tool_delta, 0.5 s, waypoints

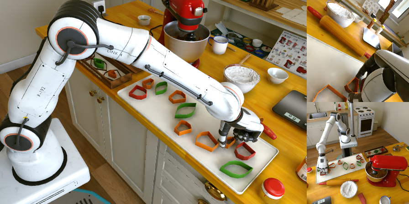R 322 706 603, 0 100 -1, 86 0 51, 27, tips 21 32 177, 22 99 178, 9 62 105, -14 57 94, -31 56 85. Base. Camera 1649, 4 67 74, 100 -6 0

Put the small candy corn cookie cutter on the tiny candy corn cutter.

R500500490500500500484t500508499i500493499m500499491r500500492l501501493 B500500500
